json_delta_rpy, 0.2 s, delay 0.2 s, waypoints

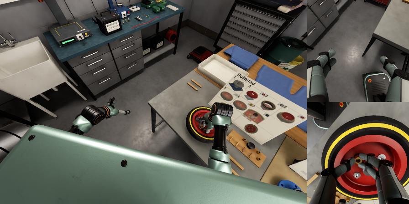R 423 -238 91, 1 0 -100, 97 25 1, 6, tips 0 -14 145, 12 11 146, -12 7 146. L 403 300 151, 60 -11 -79, -18 -98 0, 107, tips 0 63 145, 12 -61 147, -12 -62 147. Base. Camera 119 16 797, 50 12 -86, 23 -97 0

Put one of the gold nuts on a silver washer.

{"right": {"position": {"x": -0.5, "y": 1.9, "z": -2.0}, "rotation": {"roll": -0.3, "pitch": 0.2, "yaw": -50.7}, "grip": 0.00, "thumb": {"thumb_x": 0.0, "thumb_y": 10.3, "thumb_z": -4.1}, "index": {"index_x": 0.0, "index_y": -8.0, "index_z": -2.6}, "middle": {"middle_x": 0.0, "middle_y": -8.9, "middle_z": -3.7}}, "left": {"position": {"x": -0.7, "y": -0.3, "z": 0.3}, "rotation": {"roll": -0.5, "pitch": 0.0, "yaw": 0.2}, "thumb": {"thumb_x": 0.0, "thumb_y": 0.1, "thumb_z": 0.0}, "index": {"index_x": 0.0, "index_y": 0.0, "index_z": -0.2}, "middle": {"middle_x": 0.0, "middle_y": -0.6, "middle_z": -0.6}}}
